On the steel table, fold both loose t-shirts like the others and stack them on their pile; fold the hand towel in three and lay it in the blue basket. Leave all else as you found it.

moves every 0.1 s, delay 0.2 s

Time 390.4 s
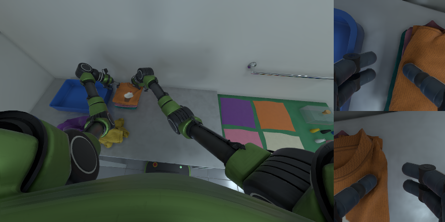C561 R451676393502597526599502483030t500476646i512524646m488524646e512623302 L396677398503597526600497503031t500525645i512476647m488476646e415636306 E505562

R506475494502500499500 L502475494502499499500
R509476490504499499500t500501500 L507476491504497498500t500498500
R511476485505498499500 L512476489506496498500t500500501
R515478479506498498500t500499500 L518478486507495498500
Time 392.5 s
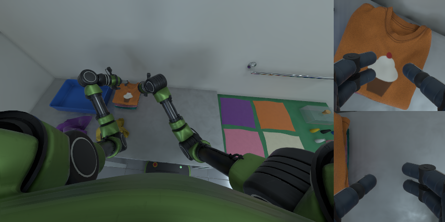C561 R470654367505590544599500489031t500476645i512523646m488524646e526646277 L421653381505588547598486517031t500525645i512476647m488476646e428651283 E505562

R498497495 B463520514
B454525517
B449527519
B447527519
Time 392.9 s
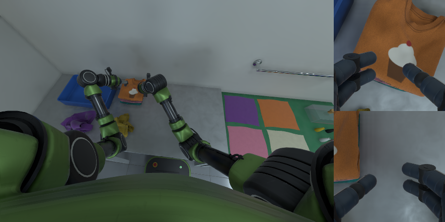C562 R469653365505590543599500489031t500476645i512523646m488524646e527646278 L421653380505588546598486517031t500525645i512476647m488476646e429651284 E505562

B449526519
B455524517
B465519514
B476513509
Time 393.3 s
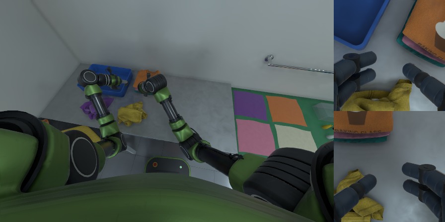C561 R470653367505590544599500489031t500476645i512523646m488524646e527646279 L422653382505588547598485517031t500525645i512476647m488476646e429651284 E505562

B488506504
hold
hold
hold
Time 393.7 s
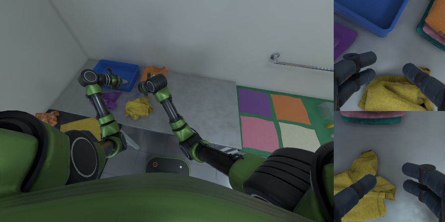C561 R471653367505590544599500489031t500476645i512523646m488524646e527646279 L422653382505588547598485517031t500525645i512476647m488476646e430651285 E505562

hold
hold
hold
hold
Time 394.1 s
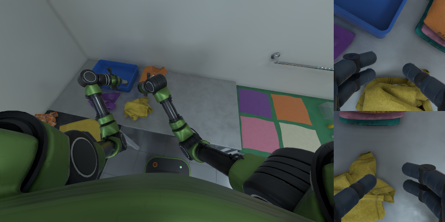C561 R470653367505590544599500489031t500476645i512523646m488524646e526646277 L421653381505588547598486517031t500525645i512476647m488476646e429651283 E505562

hold
hold
hold
hold
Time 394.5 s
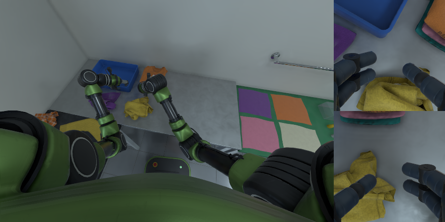C561 R470654367505590544599500489031t500476645i512523646m488524646e526646277 L421653381505588547598486517031t500525645i512476647m488476646e429651283 E505562

R500501496499501500500t500497500i500503500m500503500
R499503494498503501500t500495500i500505500m500504500
R496508489495505502500i500504500
R493512485493508503500
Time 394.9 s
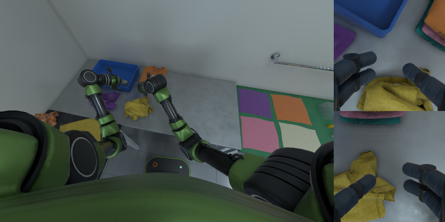C561 R470654366505590543599500488035t500473645i512526646m488526646e526646277 L421653381505588547598486517031t500525645i512476647m488476646e429651283 E505562

R490517479491510504500
R489520475489512504500
R488522473488513505500
R488523473488514505500
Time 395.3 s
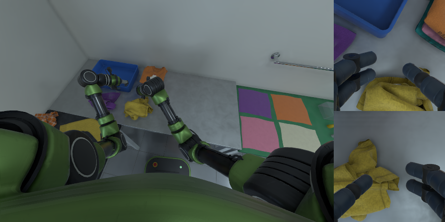C561 R467658361505594535598502479040t500471645i512528647m488528646e525646276 L421653381505588547598486517031t500525645i512476647m488476646e429651283 E505562

R487523473488514505500
R488522473488514505500
R489520475489512504500
R491518478490511504500
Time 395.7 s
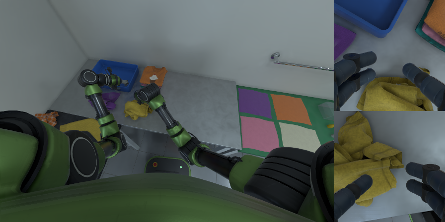C561 R462667352504598520593504462040t500471645i512528647m488528646e525648273 L421653381505588547598486517031t500525645i512476647m488476646e429651283 E505562

R493513484492508503500
R495509489495505502500
R498504494
R500501496499501501500
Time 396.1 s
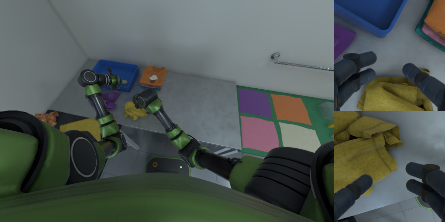C561 R458673345501600508587503451040t500471645i512528647m488528646e525649270 L421653381505588547598486517031t500525645i512476647m488476646e429651284 E505562

hold
R501499499
hold
hold
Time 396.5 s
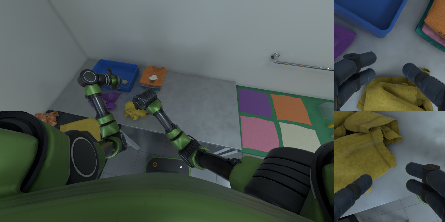C561 R458673344501600507586503450040t500471645i512528647m488528646e525649270 L421653381505588547598486517031t500525645i512476647m488476646e429651284 E505562

R501502499
R500505499500501500500
R500510500499501501500
R500515501498502502500
R500519502498502502500
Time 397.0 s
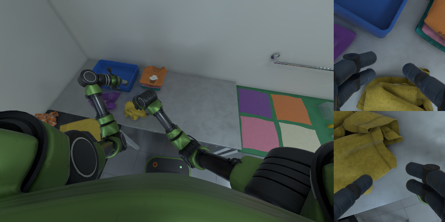C561 R458675344501600506586503449040t500471645i512528647m488528646e526649270 L421653381505588547598486517031t500525645i512476647m488476646e429651284 E505562

R500522501498503502500
R499523501498503503500
R499524501498503503500
R500522501498502503500
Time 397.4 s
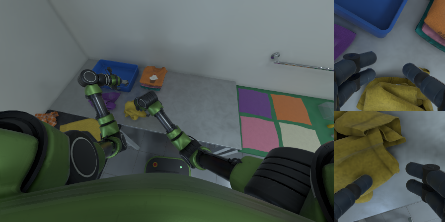C561 R458681345499600504585503447040t500471645i512528647m488528646e526649269 L421653381505588547598486517031t500525645i512476647m488476646e429651283 E505562

R500520501498502502500
R500515501
R500511501499501501500
hold
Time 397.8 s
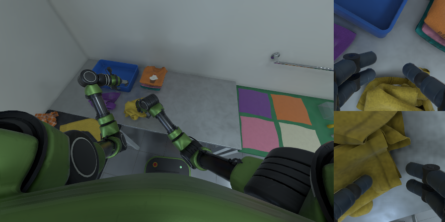C561 R457689345496600501583504445040t500471645i512528647m488528646e528650269 L421653381505588547598486517031t500525645i512476647m488476646e429651284 E505562

Rt500500501
R501500499
hold
hold
hold
